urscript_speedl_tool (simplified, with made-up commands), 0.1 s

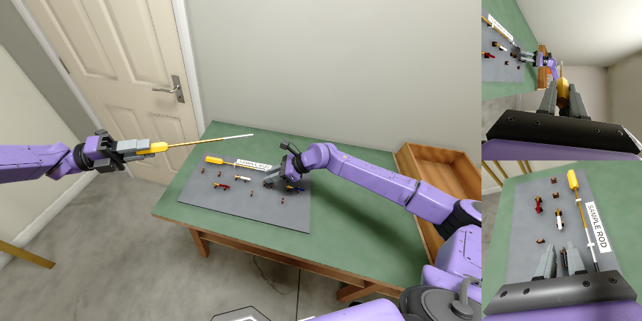R 106 569 450, -68 71 18, 26 0 97, 24. L -240 343 362, 98 0 21, 4 -99 -17, 22. Base. Head -12 47. Camera 638, 0 73 68, 100 0 0

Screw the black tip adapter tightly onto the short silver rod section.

right: speedl(in_tool([0.000, 0.000, 0.000, 0.00, 0.00, 0.00]), a=5)
right: rq_move(191)
left: speedl(in_tool([0.004, -0.003, -0.001, 0.00, 0.00, 0.00]), a=5)
left: rq_move(254)
set_base([0.000, 0.000, 0.00])
set_head([0.00, 0.00])
